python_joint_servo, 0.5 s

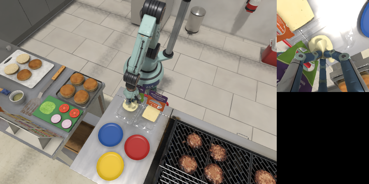R joints 43 9 134 5 34 62, 243 -232 97, 0 -1 -100, -33 -94 1, 6, tips 0 -12 144, 10 5 144, -9 5 144. Torso joints 317. Base. Camera 788 -457 1121, -48 24 -84, 37 93 5
arm.servo_j([0.756, 0.159, 2.334, 0.082, 0.590, 1.083])
arm.gripper.move(0.006)
arm.move_thumb(0.000, -0.012, 0.144)
arm.move_index(0.010, 0.005, 0.144)
arm.move_middle(-0.009, 0.005, 0.144)
torso.move(0.317)
base.move(0.000, 0.000, 0.000)

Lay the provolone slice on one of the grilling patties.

arm.servo_j([0.762, 0.125, 2.297, 0.073, 0.663, 1.088])
arm.gripper.move(0.000)
arm.move_thumb(0.000, -0.007, 0.142)
arm.move_index(0.004, 0.003, 0.141)
arm.move_middle(-0.003, 0.002, 0.141)
